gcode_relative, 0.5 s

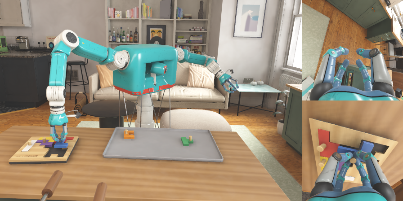R 203 -726 61, 0 -2 -100, 31 -95 1, 7, tips 0 -9 123, 10 0 123, 0 11 123, -10 0 123. L 497 371 178, 75 16 -65, 60 27 76, 30, tips 0 22 123, 22 0 123, 0 -21 123, -21 0 123. Base. Camera 1205 -1142 533, -68 68 -27, 71 71 2

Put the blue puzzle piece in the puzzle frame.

T1 G91 G1 X-0.1 Y0.3 Z-4.1 A-0.3 B-0.1 C0.1 S0.0
